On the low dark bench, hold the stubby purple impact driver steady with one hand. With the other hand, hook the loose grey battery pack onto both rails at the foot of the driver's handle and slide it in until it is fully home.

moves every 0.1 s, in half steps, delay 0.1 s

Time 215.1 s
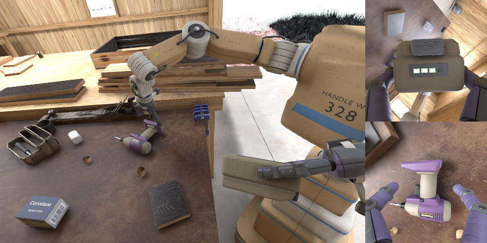C538 R450622410486595527580528447095t500444646i500556647e509540410 L534575300408535518461431439072t500548646i500460647e626571245

L502482482548480499500
L504482483548480499500
L504482483548482499500
L504482483550482501500
L504482483548482502500
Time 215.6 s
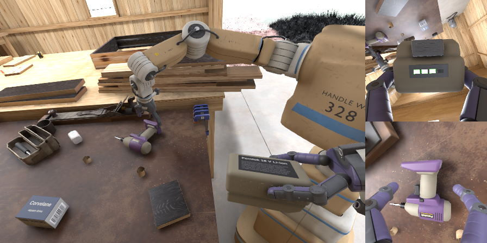C538 R450622410486595527580528447095t500444646i500556647e509540410 L533572296406530515474462412072t500549646i500460647e628577246

L504484483550484501500i500551478
L504482483550484501500
L505482482548484502500
L504482483548484502500
L503484486542486502500
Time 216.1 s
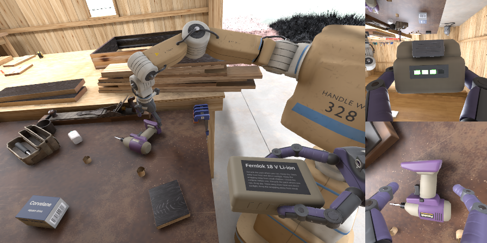C538 R450622410486595527580528447095t500444646i500556647e509540410 L533568291403523512490509401072t500549646i500460646e630584247

L503484489534488502500
L505488493523492501500
hold
hold
hold
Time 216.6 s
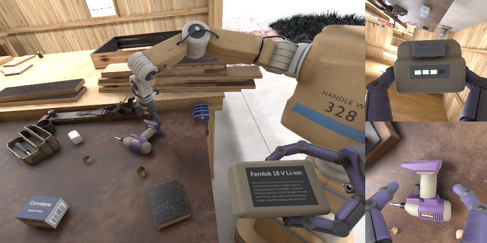C538 R450622410486595527580528447095t500444646i500556647e509540410 L533566288402520509498535406072t500550646i500461646e630587248

hold
hold
R507496502
hold
hold
R506496500
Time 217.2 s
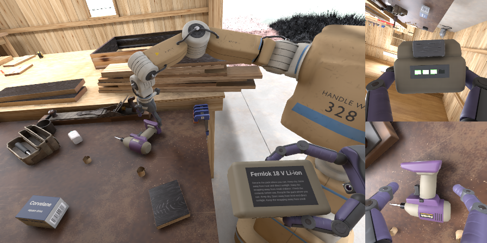C538 R451622411486595527580528447095t500444646i500556647e509540410 L533566288402520509498534406072t500550646i500461646e630587248

hold
R506500500t500505500i500495500
R506510500e496520498
R504524499e493528495
R503532503t500502500i500495500e493530495
R501530504i500495500
R501530507t500502500i500495500
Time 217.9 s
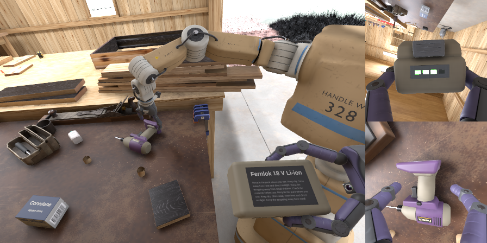C538 R451626410486595527580528447086t500448646i500551647e508544411 L533566288402520509498534406072t500550646i500461646e630587248

R501530507t500503500i500495500
R500528508t500504500i500495500
R500530508t500504500i500495500e495532494
R500528508t500503500i500495500e493536495
R501524510t500503500i500495500
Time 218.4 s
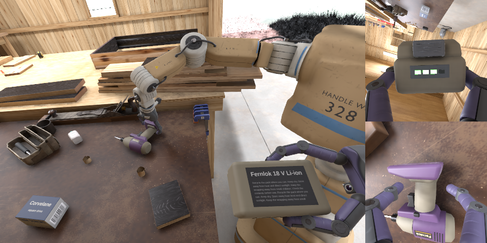C538 R449635412486595527580528447073t500453646i500543647e507550411 L533566288402520509498534406072t500550646i500461646e630587248

R502518509t500503500i500495500
R503514506t500505500i500495500
R501510504t500505500i500495500
R503508503t500505500i500495500
R503502503t500505500i500495500
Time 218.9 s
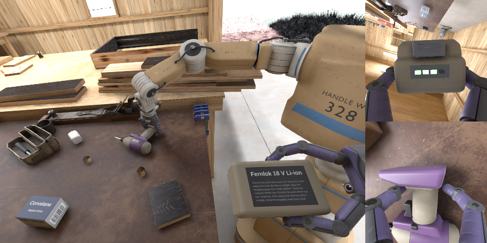C538 R449641414486595528580528447060t500459646i500536647e507554410 L533566288402520509498534406072t500550646i500461646e630587248

R504498502t500505500i500495500
Rt500505500i500495500
Rt500505500i500495500
Rt500505500i500495500
Rt500505500i500495500
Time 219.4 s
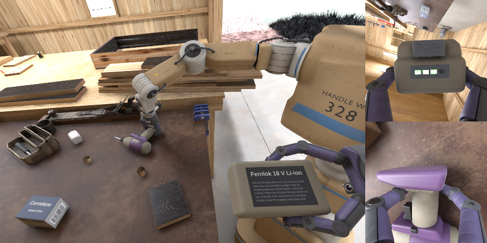C538 R448642415486595527580528447045t500467646i500529647e507555410 L533566288402520509498534406072t500550646i500461646e630587248

Rt500505500i500495500
Rt500505500i500495500
Rt500505500i500495500
Rt500504500i500495500
Rt500499500i500499499
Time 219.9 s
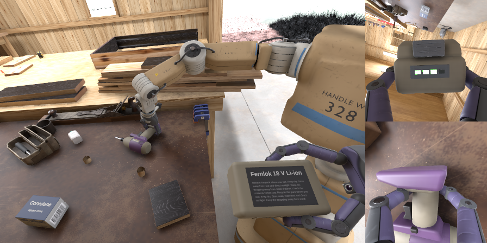C538 R448642415486595527580528447032t500474646i500523647e507555410 L533566288402520509498534406072t500550646i500461646e630587248

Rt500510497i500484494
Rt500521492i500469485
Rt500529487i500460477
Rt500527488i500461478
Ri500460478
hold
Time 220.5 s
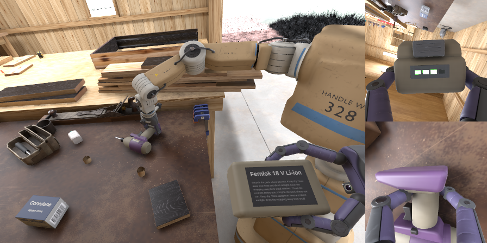C538 R448643415486595527580527447024t500479645i500519646e507555410 L533566288402520509498534406072t500550646i500461646e630587248

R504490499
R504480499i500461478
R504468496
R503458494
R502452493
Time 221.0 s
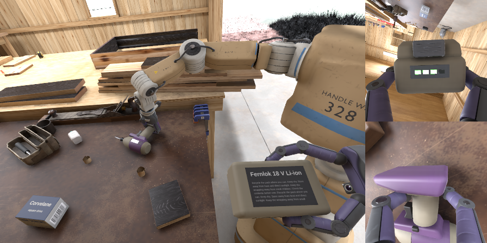C538 R448639414486595527580527447020t500480644i500517645e507554411 L533566288402520509498534406072t500550646i500461646e630587248

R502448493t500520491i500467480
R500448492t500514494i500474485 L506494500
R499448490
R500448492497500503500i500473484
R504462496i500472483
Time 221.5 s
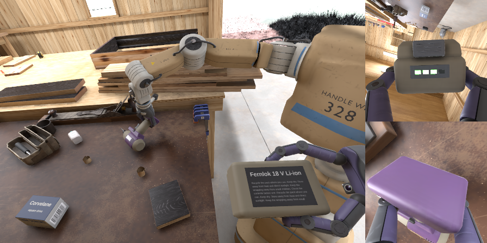C538 R447629412487595528580527447000t500493640i500505642e507549407 L533566288402520509498534406072t500550646i500461646e630587248

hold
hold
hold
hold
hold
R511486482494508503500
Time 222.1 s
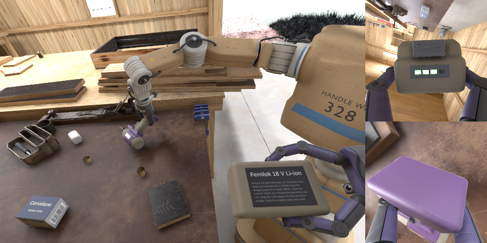C538 R447626412487595528580527447000t500493640i500505642e507547407 L533566288402520509498534406072t500550646i500461646e630587248

R517480463489518502500
R527472440482528501500
R534466428477536502500
R536464418474540502500
R536464418476540500500 Lt500464495i500550478
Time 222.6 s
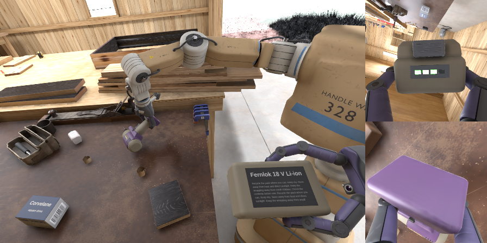C538 R451623403491597522572521434000t500493641i500505642e507545403 L533566288402520509498534406072t500550646i500461646e630587248

R538466420476540498500
R538466420476540498500
R536466421478540496500
R536466418479542495500
R536466418480540493500
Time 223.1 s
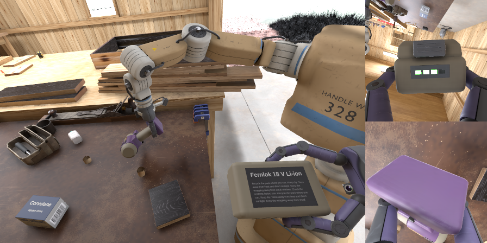C538 R459617382499600505543505410000t500493641i500505642e509539400 L533566288402520509498534406072t500550646i500461646e630587248

R536466418481540491500e507486480
R536466421481540491500e506482483
R538466420482540489500e508480485
R536466421484540488500e506486486
R538466420484540488500e504492483
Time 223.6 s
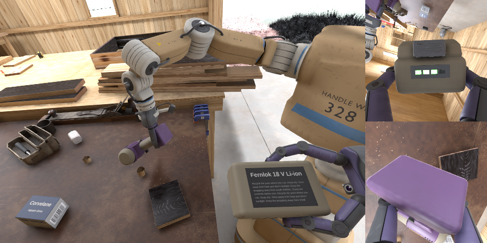C538 R469610358509599486503485401000t500493641i500505642e510535396 L533566288402520509498534406072t500550646i500461646e630587248

R535466419485538487500e502498479
R535466422485538484500e501502475
R535468422487538482500e502500476
R538468420488538481500e502502479
R538468420488536481500e501508475
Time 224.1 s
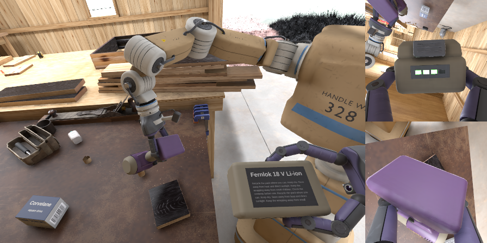C538 R477604339516594470470476408000t500493641i500505642e511534392 L533566288402520509498534406072t500550646i500461646e630587248

R536468421488536478500e500514470
R536470421490536477500e502514466
R538468420491536476500e503512462
R537468422493534474500t500517492i500472482e505512458
R539468421491534473500e506516456
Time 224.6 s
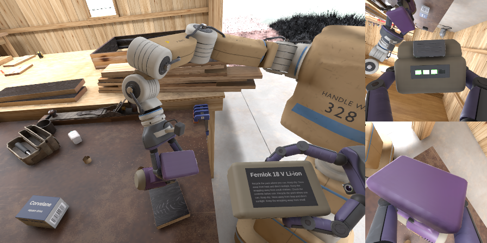C538 R486597315524585453434479428000t500493641i500505642e511537387 L533566288402520509498534406072t500550646i500461646e630587248

R539470421493534471500e506518456
R537472425493532471500t500517491i500471482e508518458
R531474439494526478500e506514468
R526480457496520484500e505512473
R518484478i500470481e507500480
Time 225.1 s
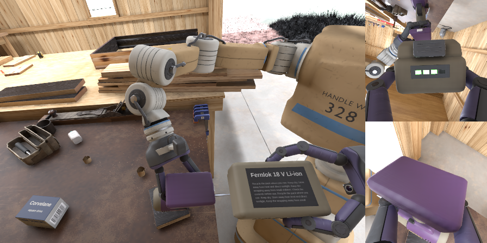C538 R494591296529575441414493449000t500493641i500505642e511542379 L533566288402520509498534406072t500550646i500461646e630587248

R512490495500504497500e508496485
Re506494489
hold
hold
L496502504501498504500
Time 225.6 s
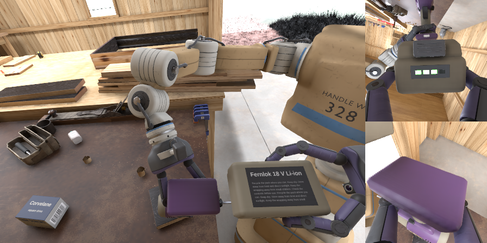C538 R496590291530572437411497455000t500493641i500505642e511543379 L533566288402520509498534406072t500550646i500461646e630587249

L485508508504498507500
L481512509504498507500
L481508509503498506500
L483504505
L483500502500500503500
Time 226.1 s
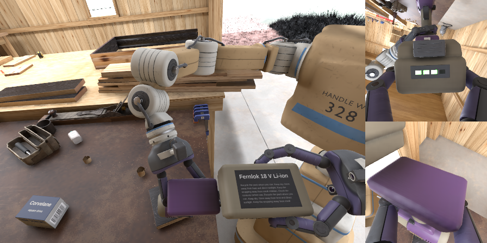C538 R496590291529572437411497455000t500493641i500505642e511544379 L528569289402516508499536407072t500550646i500461646e631593252

L484496501
L483494502
L486492502
R507494505 L486492502
L483492499
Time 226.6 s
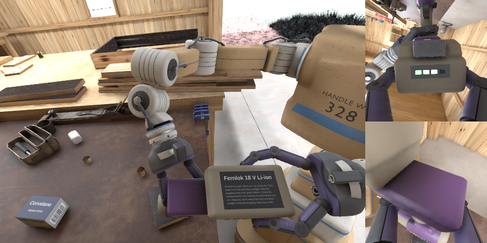C538 R496590291529572437411497455000t500493641i500505642e511543379 L523570290402516508498536407072t500550646i500461646e629593254

L477490499
L476490500
Rt500517491 L474490502
L475490499
L475488499
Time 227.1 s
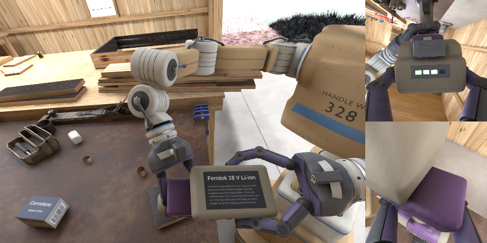C538 R496590291529572437411497455000t500493641i500505642e511543379 L516569290402516508498536407072t500550646i500461646e625590256

L475490499
L476490500
L482490501
L489490499
L493492501
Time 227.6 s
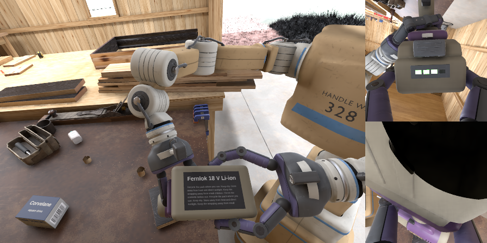C538 R496590291529572437411497455000t500493641i500505642e511544379 L508568289402516508498536407072t500550646i500461646e621587258

L494492500
L494494500
L496494498
L503494500
L511494501
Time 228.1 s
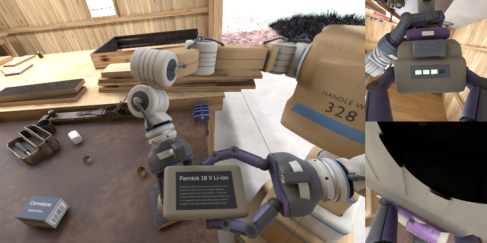C538 R495590291529572437411497455000t500493641i500505642e511544379 L505568289402516508498536407072t500550646i500461646e619585259

L517496501
L520496501
hold
hold
R505496506504500499500
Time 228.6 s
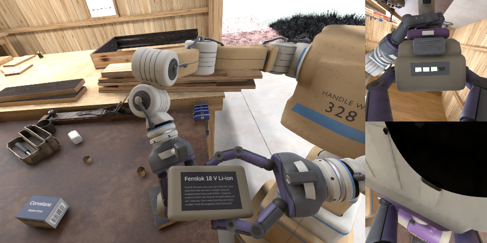C538 R496590291529572437411496455000t500493641i500505642e511544379 L507568289401515508498537407072t500550646i500461646e620586259

hold
R505494506
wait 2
L501496501t500472498i500539486
L496496501t500490500i500514497
Lt500501500i500499500
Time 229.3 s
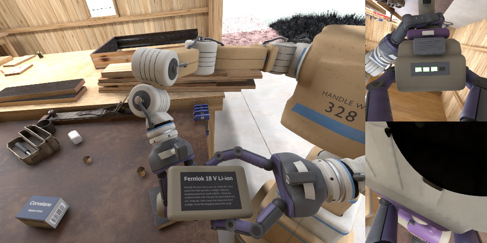C538 R496590291529572437411496454000t500493641i500505642e511544379 L507568289401515508498537407072t500550646i500461646e620586259

Lt500503500i500497500
Lt500505500i500496500
L506496500t500515500i500478500
L516496499t500518499i500475500
L530494497t500516499i500481500
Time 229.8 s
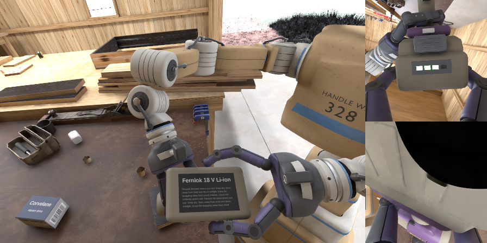C538 R496590291530572437411497455000t500493641i500505643e511544379 L506568289401515508498536407089t500559646i500453647e620586259

L548492496t500510498
R508490506t500518490 L560488497t500498501i500498500
R503492519504496507500 L564488496t500492501
R496494534505490514500 L565486494t500492501
R488496552506484524500 L567488496
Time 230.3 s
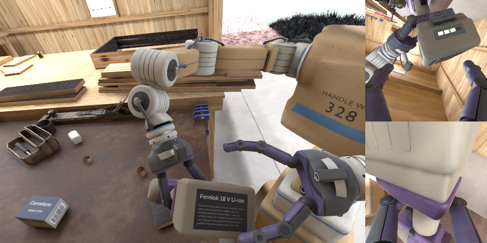C538 R496590291529572437411497454000t500493642i500504642e511543379 L516566289401515508498536407122t500573645i500434647e625589255

R484496566509478530500t500519489 L564488496
R481494574510476534500 L554490497
R480494573510476534500t500519490i500470480 L538490497
R481496571510476534500 L523494498
R480498570511474533500e503480533
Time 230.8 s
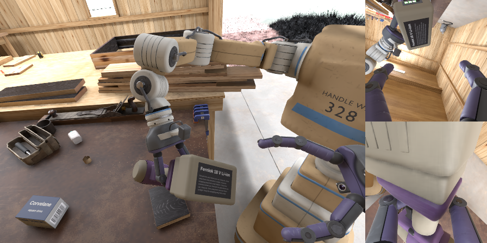C538 R489592307519582445425476438000t500492642i500503642e509540390 L531564288401515508498536407115t500566646i500434647e630591251

R480500570513474532500t500520489e506476530
R479500568513474532500e508472533
R480500570514474530500e509476530
R480500570514474530500e507480526
R480504570517472530500e506486522
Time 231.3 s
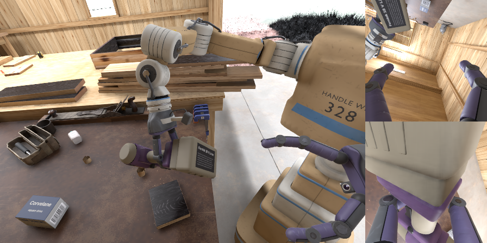C538 R482595325505589455451463421000t500492643i500503643e510535402 L532564287401515508498536407115t500566646i500434647e630590250

R480504567519472529500e505490517
R479504568519472529500t500521488e505492520
R479504568519472529500e506492524
R478506571520472528500e506496524
R480506567521472526500e505498520
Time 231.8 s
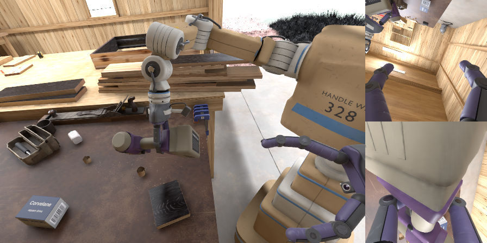C538 R475599343491594466482465408000t500491643i500502643e511534412 L532564287402515508498536407115t500566646i500434647e630590250

R479508568523472525500e505500520
R479510568523470525500e505500520
R479512568524470524500e505502520
R479512566526472522500e503506519
R479514566526472522500e502510517
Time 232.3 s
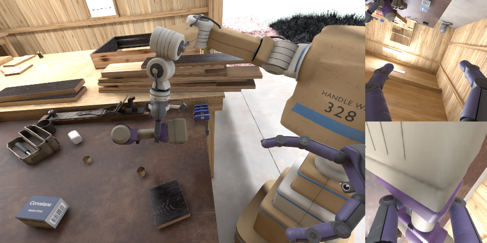C538 R468604359479595477511479403000t500491643i500503643e513536421 L532564287402515508498536407115t500566646i500434647e630591250

R480516567527472521500e503512521
R479516568527472521500i500470479e503516521
R479516568527470521500e503518521
R479520568529472520500e503520521
R479522568529472517500e503518519
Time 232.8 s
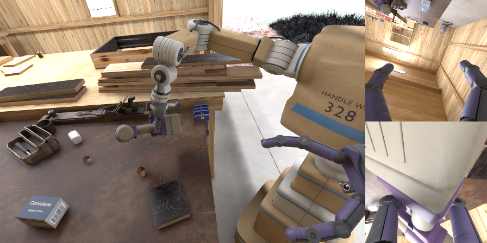C538 R460612379465593492539507408000t500492643i500503643e514541428 L532564287402515508498536407115t500566646i500434647e631591250

R480526567530472516500
R479528566532474514500
R479530566532474514500e501536516
R477532567533474516500e503546521
R479534568533474516500e506546524
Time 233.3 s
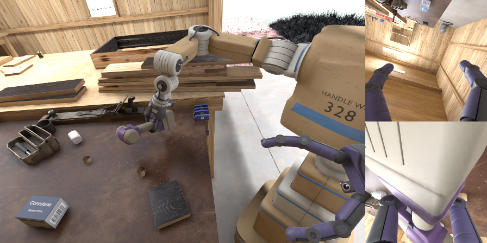C538 R454621395455589504556532424000t500492643i500503643e515548435 L532564287402515508498536407115t500566646i500434647e631591250

R480534564532474514500e510536523
R485536552525478510500t500520489e509528519
R491538535518486508500i500469478
R498534518510494508500
R504530504i500468478
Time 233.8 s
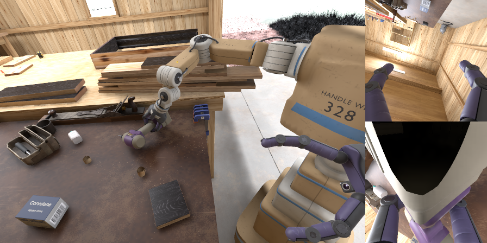C538 R447635412444581516566556450000t500493643i500504643e517557440 L532564287402515508498536407115t500566646i500434647e631591250

R506520497
R506514500t500519488
R507510502
R504506502t500519489
R504504502
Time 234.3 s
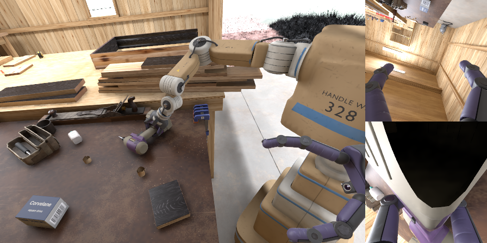C538 R447642412442579518565559452000t500494642i500504643e517559439 L532564287401515508498536407115t500566646i500434647e631591250

R503498500
hold
hold
R504492499t500514492i500474484
Rt500505498i500490496
R506490497t500499500i500501500
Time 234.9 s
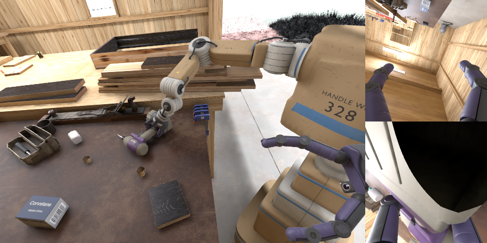C538 R447644412442579517565558451000t500494642i500504643e516559438 L532564287402515508498536407115t500566646i500434647e631591250

R506486497t500497500i500502500
R507486496t500495500i500502499
R507484496t500481502i500515499
R507484496t500475503i500525499
R507486496t500479502i500526498
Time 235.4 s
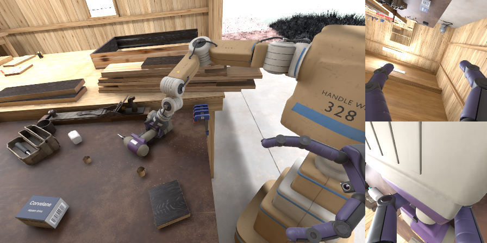C538 R447643412442579517565558451009t500489643i500515646e516559439 L532564287402515508498536407115t500566646i500434647e631591250

R509488498t500489501i500519498
R509490498t500495501i500514500
R510486493502502496500
R512482489506504495500
R514470482510506493500i500504501
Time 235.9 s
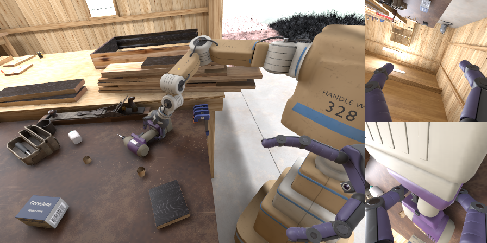C538 R448640411442580517565557451059t500465646i500540644e516558438 L532564287402515508498536407115t500566646i500434647e630591250

R515460475512510492500i500494501
R517448463516516488500i500491501
R519442453522518483500i500491501e461456381
R518436446525520480500e470430349
R515434448525522483500e487422335
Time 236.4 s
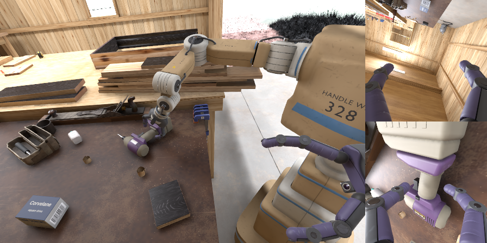C538 R452630403453582532567557451058t500464646i500538646e509552422 L532564287401515508498536407115t500566646i500434647e631591250

R512438457523520487500e502442351
R509454468516514491500e509472389
R506474483509508495500e507490431
R503490494503504497500
hold
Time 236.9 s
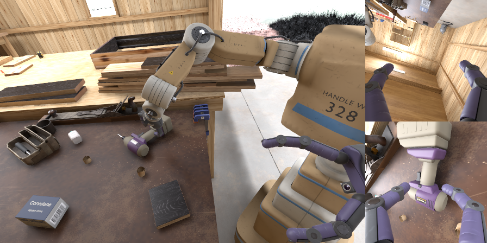C538 R454619394468580551566557451055t500464646i500535647e509539392 L532564287401515508498536407115t500566646i500434647e630591250

hold
hold
hold
hold
hold
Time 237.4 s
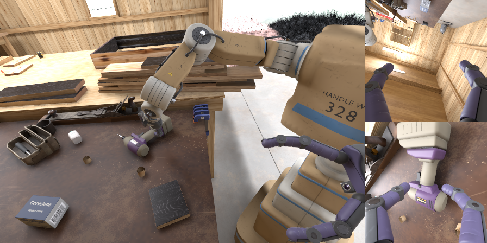C538 R454619393469580551566557451055t500464646i500535647e509539391 L532564287401515508498536407115t500566646i500434647e630591250

hold
hold
hold
hold
hold
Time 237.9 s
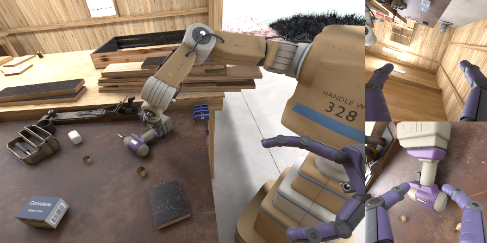C538 R454619394469580551566557451055t500464646i500535647e509539391 L532564287401515508498536407115t500566646i500434647e630591250

done
